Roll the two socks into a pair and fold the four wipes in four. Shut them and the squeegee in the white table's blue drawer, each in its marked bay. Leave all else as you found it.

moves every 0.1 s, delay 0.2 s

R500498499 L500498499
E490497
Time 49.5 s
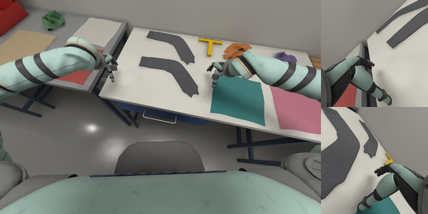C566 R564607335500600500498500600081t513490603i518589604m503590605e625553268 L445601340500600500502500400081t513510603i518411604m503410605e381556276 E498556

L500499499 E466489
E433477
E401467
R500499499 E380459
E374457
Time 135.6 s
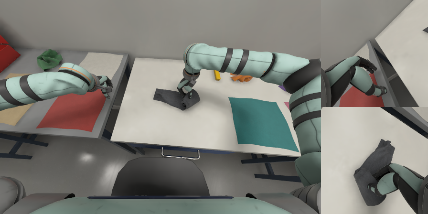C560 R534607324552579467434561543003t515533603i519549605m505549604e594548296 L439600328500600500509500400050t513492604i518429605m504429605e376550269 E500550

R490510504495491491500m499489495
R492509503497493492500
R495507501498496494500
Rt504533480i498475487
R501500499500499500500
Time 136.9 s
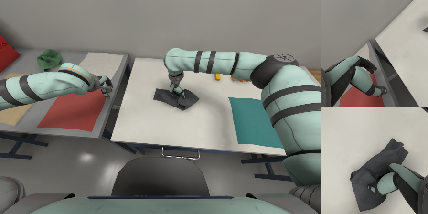C560 R528612327570564470441577525003t514533603i518548605m503548604e576550303 L439600328500600500509500400050t513492604i518429605m504429605e376550269 E500550

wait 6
Rt503531483i498477489m502490496
Rt501518493i499487494m502495498
R501498499t499500500i500499499m502502501
R501497499t498495501i500503500m502503501
Rt498495501m501503501
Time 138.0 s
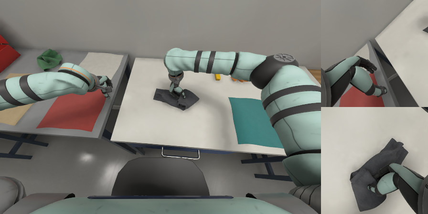C560 R528612327570564470441577525004t514532604i518548605m502548605e575550303 L439600328500600500509500400050t513492604i518429605m504429605e376550269 E500550

Rt498497500i499501500m501501500
Rt499495500i499504500m500503500
R500498499t500497500i500503500
Ri500502500
Rt500501500
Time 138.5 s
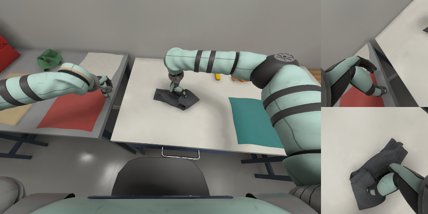C560 R528612327570564470441577525015t512525605i517553605m504552606e575550303 L439600328500600500509500400050t513492604i518429605m504429605e376550269 E500550

R501498498t500498500i500502500m500503500
hold
R501498499
Rt501500500i500499500m500499500
R501498499t500497500i500503500m500503500
Rt500497500
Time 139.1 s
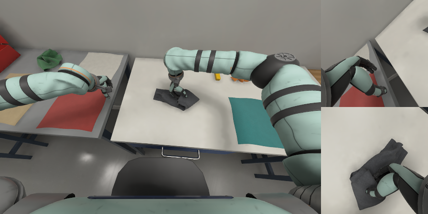C560 R528612327570564470441577525020t513523605i518555605m504556606e575550303 L439600328500600500509500400050t513492604i518429605m504429605e376550269 E500550

R501498499
hold
hold
Ri500499500m500499500
R501498499t500497500i500503500m500503500
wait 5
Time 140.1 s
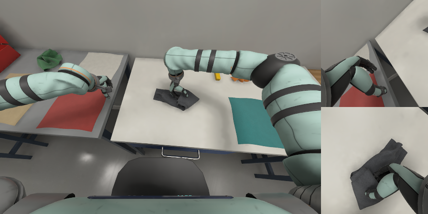C560 R528611327570564470441577525032t512517605i518562606m504562606e575550303 L439600328500600500509500400050t513492604i518429605m504429605e376550269 E500550

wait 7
R494497502501500502500t501498500i500501500m500501500
R487495505502500504500i500502500
R486491505503500507500t500497500i500503500m500503500
R488488504504500510500t500498500i500502500m500502500
R494485501505500512500t500496500i500503500m500504500
R500481499506500514500t500498500i500501500m500501500
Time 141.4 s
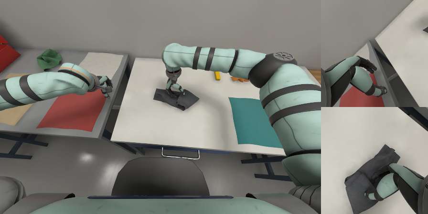C560 R523609330565571472435571528036t513515605i518564606m503564606e574550304 L440600328500600500509500400050t513492604i518429605m504429605e376550269 E500550

R503481498507500514500t500496500i500503500m500503500
R503484498507501514500t500498500i500502500
R504489498506502514500t500497500i500503500m500503500
R506491497506504514500
R509493496506505513500t500497500i500503500m500502500
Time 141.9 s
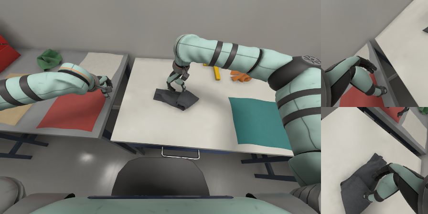C560 R522601330544588481420548536044t512511605i518567606m503568606e586549300 L439600328500600500509500400050t513492604i518429605m504429605e375550269 E500550

R512494494507505513500
R514495493507505513500t500498500i500503500m500503500
R517495492507505514500t500498500
R519496491506505514500t500498500i500502500
R520497491506504512500t500498500i500502500m500502500
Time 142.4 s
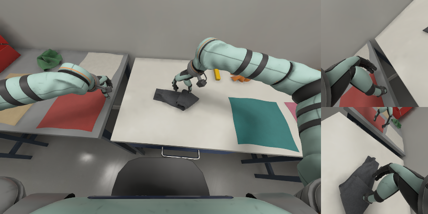C560 R527599328519598491415521548050t512508605i518571606m503571606e602554290 L439600328500600500509500400050t513492604i518429605m504429605e375550269 E500550

R516498493505503510500
R511499494504503507500
R506499496
R502499498500500501500
hold
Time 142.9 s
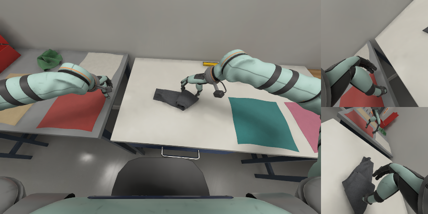C560 R534598325500600500417500555054t512506605i518573606m503573606e617557276 L439600328500600500509500400050t513492604i518429605m504429605e375550269 E500550

hold
hold
R500498499
R502501499501499501500t500499500
R506507499503498504500
R509514499504497507500t500498500i500501500m500501500
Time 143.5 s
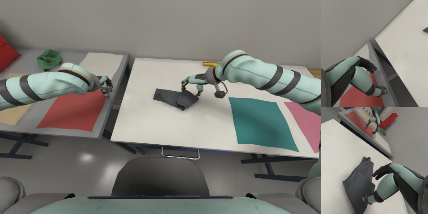C560 R534598325500600500416500555054t512506605i518573606m503573606e617557275 L439600328500600500509500400050t513492604i518429605m504429605e375550269 E500550

R511519499506496510500
R510520499506497510500i500501500m500502500
R506518499505498508500
R502516500503498504500
R500515500
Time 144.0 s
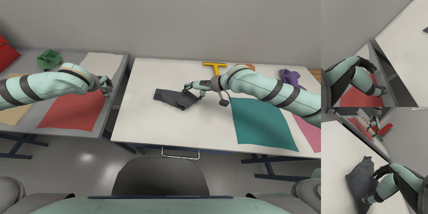C560 R538606325486599508415484550057t512504605i518574606m503574606e622564266 L439600328500600500509500400050t513492604i518429605m504429605e375550269 E500550

R499513500500500500500
R498512500
R498509499
R498505499
R499503499
